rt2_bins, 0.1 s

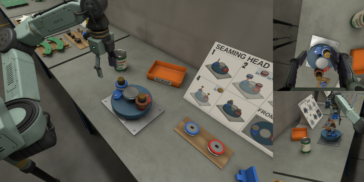R 570 61 208, 0 0 -100, 98 19 0, 71. Base. Camera 300 -393 596, 49 50 -72, 70 -71 -2

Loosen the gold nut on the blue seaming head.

0 134 106 126 128 128 99 131 128 128 128
